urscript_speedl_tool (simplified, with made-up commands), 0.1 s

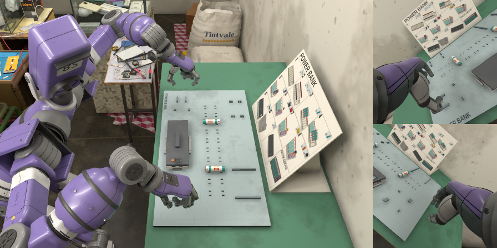R -31 786 539, 1 100 0, 99 -1 17, 26, tips 15 27 124, 24 67 125, 6 67 126, -10 40 66. L -17 799 1083, 0 100 0, -100 0 6, 40, tips 15 -9 115, 15 -84 116, 7 -43 75, -10 -40 66. Base. Camera 911, -1 68 73, 100 1 0

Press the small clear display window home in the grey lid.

right: speedl(in_tool([0.000, 0.000, 0.000, 0.00, 0.00, 0.00]), a=5)
right: rq_move(186)
right: set_thumb([0.000, 0.000, 0.000])
right: set_index([0.000, 0.000, 0.000])
right: set_middle([0.000, 0.000, 0.000])
right: set_ring([0.000, 0.000, 0.000])
left: speedl(in_tool([-0.053, 0.009, 0.003, 0.01, 0.03, 0.33]), a=5)
left: rq_move(150)
left: set_thumb([0.000, 0.000, 0.000])
left: set_index([0.000, 0.000, 0.000])
left: set_middle([0.000, 0.000, 0.000])
left: set_ring([0.000, 0.000, 0.000])
set_base([0.000, 0.000, 0.00])
